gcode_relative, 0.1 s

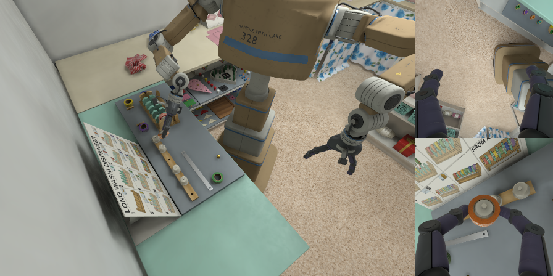R 492 -274 928, 63 -8 -77, -68 -54 -50, 41, tips 0 -29 145, 0 29 146. L 405 372 1009, 0 0 -100, 0 -100 0, 126, tips 0 75 146, 0 -74 147. Base. Camera 948 159 1675, -55 -26 -80, -44 90 0

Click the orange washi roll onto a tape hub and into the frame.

T1 G91 G1 X-13.3 Y-12.2 Z3.2 A6.6 B1.8 C-3.2 S26.2
T2 G91 G1 X-0.1 Y-0.4 Z0.2
